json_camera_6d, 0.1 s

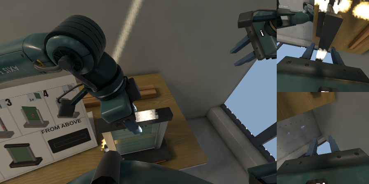R 322 -115 397, 1 27 96, -10 -96 26, 36. L -11 68 313, 34 63 70, -20 -68 70, 54. Base. Head -11 44. Camera 515, 0 -72 -70
{"right": {"position": [0.322, -0.115, 0.397], "rotation": [-0.995, 0.094, -0.020, -0.096, -0.960, 0.265], "gripper": 0.036}, "left": {"position": [-0.011, 0.068, 0.313], "rotation": [-0.920, 0.377, 0.102, -0.201, -0.680, 0.705], "gripper": 0.054}, "base": [0.000, 0.000, 0.000], "head": [-0.193, 0.769]}

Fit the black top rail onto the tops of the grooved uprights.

{"right": {"position": [0.322, -0.115, 0.397], "rotation": [-0.995, 0.094, -0.019, -0.096, -0.959, 0.265], "gripper": 0.036}, "left": {"position": [-0.011, 0.068, 0.313], "rotation": [-0.921, 0.377, 0.101, -0.202, -0.681, 0.704], "gripper": 0.062}, "base": [0.000, 0.000, 0.000], "head": [-0.193, 0.768]}
